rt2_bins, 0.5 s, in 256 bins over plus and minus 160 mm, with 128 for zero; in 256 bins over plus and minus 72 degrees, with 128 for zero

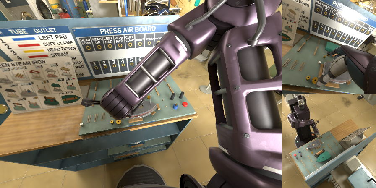R 389 79 188, 12 31 -94, 98 -18 7, 60, tips 13 -11 103, 12 89 104, 5 36 63, -8 34 55, -18 33 50. Base. Head -6 47. Camera 130 -10 519, 68 -7 -73, -10 -99 0

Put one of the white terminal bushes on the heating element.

0 161 135 114 113 133 128 139 128 140 129 128 114 130 128 128 128 128 128 128 128 128 128 128 128 128 128 128
